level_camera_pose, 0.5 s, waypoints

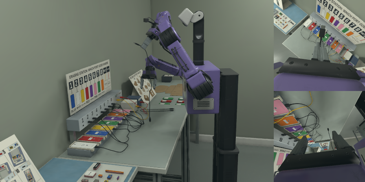R 57 450 1906, -17 82 -55, 96 0 -29, 84. L 34 140 1667, -62 77 -15, -24 0 97, 2. Base. Camera 691, -1 24 97, 100 5 0
R514612727483582445596500471084 L509535667438577485476500597002 B500500500

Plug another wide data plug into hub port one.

R514612726 L508534667438577485477500597000
